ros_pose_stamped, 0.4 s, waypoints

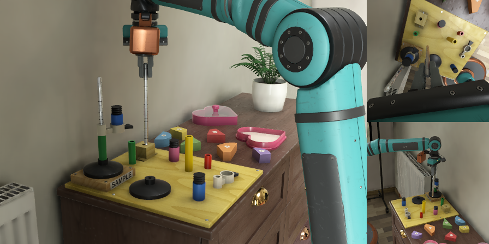R 746 -47 279, 1 0 -100, -55 -83 0, 11. Camera -212 608 493, 74 -61 -29, -63 -78 1
pose: {position: {x: 0.7458, y: -0.0467, z: 0.2794}, orientation: {x: 0.958, y: -0.288, z: 0.004, w: 0.001}}
gripper: {position: 0.0108}

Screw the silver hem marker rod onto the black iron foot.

pose: {position: {x: 0.6646, y: 0.0017, z: 0.2659}, orientation: {x: 0.993, y: -0.116, z: 0.002, w: -0.003}}
gripper: {position: 0.0081}
